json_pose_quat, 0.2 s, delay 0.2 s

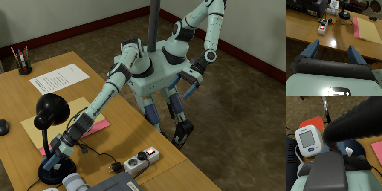R 311 -818 100, -7 -78 -62, -99 11 -2, 22. L 324 -172 189, 9 -88 -47, -99 -10 0, 93. Camera 1311 -986 1105, -68 43 -59, 55 83 -3
{"right": {"position": [0.311, -0.818, 0.100], "rotation": [0.318, 0.597, -0.673, 0.299], "gripper": 0.022}, "left": {"position": [0.324, -0.172, 0.189], "rotation": [0.344, 0.636, -0.575, 0.383], "gripper": 0.093}}

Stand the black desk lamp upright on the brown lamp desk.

{"right": {"position": [0.309, -0.816, 0.113], "rotation": [0.326, 0.601, -0.669, 0.292], "gripper": 0.012}}
